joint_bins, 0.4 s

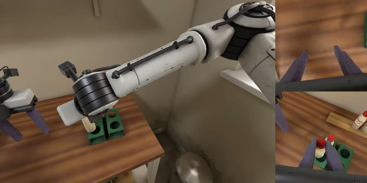R joints 109 15 -104 114 59 -67 88, 493 59 1025, 63 27 -73, 40 -92 0, 25. L joints 103 45 -102 92 -81 87 -133, 501 245 968, 0 0 -100, 2 -100 0, 71. Torso joints 369. Base. Camera 152 -27 1350, 75 -24 -62, -31 -95 0

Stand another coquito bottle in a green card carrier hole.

128 135 127 135 126 128 128 1 128 128 128 128 128 128 128 140 128 128 128 128
